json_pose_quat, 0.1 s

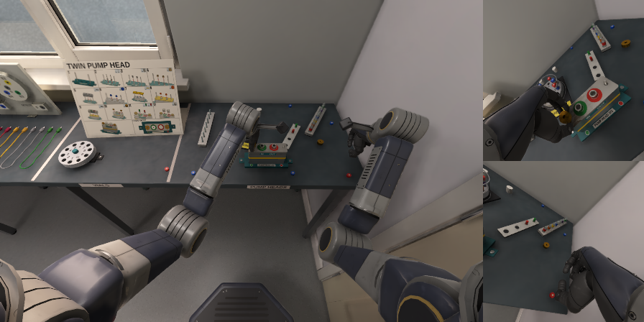R 549 -363 128, -1 1 -100, 97 -24 -1, 5, tips 17 32 107, 18 62 108, 6 43 74, -9 40 66, -21 39 59. L 602 -39 101, -1 0 -100, -98 17 1, 25, tips 16 -27 125, 24 -67 126, 7 -67 125, -9 -40 60, -21 -40 54. Base. Head 0 52. Camera 109 -1 636, 61 0 -79, 0 -100 0
{"right": {"position": [0.549, -0.363, 0.128], "rotation": [0.006, -0.788, -0.616, 0.004], "gripper": 0.005, "thumb": [0.017, 0.032, 0.107], "index": [0.018, 0.062, 0.108], "middle": [0.006, 0.043, 0.074], "ring": [-0.009, 0.040, 0.066], "little": [-0.021, 0.039, 0.059]}, "left": {"position": [0.602, -0.039, 0.101], "rotation": [0.006, 0.642, -0.766, -0.005], "gripper": 0.025, "thumb": [0.016, -0.027, 0.125], "index": [0.024, -0.067, 0.126], "middle": [0.007, -0.067, 0.125], "ring": [-0.009, -0.040, 0.060], "little": [-0.021, -0.040, 0.054]}, "base": [0.000, 0.000, 0.000], "head": [0.001, 0.907]}

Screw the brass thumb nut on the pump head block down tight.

{"right": {"position": [0.550, -0.363, 0.128], "thumb": [0.017, 0.033, 0.106], "little": [-0.021, 0.039, 0.060]}, "left": {"rotation": [0.000, 0.806, -0.592, -0.005], "thumb": [0.015, -0.027, 0.125], "index": [0.024, -0.066, 0.126], "middle": [0.006, -0.066, 0.125], "ring": [-0.009, -0.041, 0.064], "little": [-0.021, -0.039, 0.056]}}
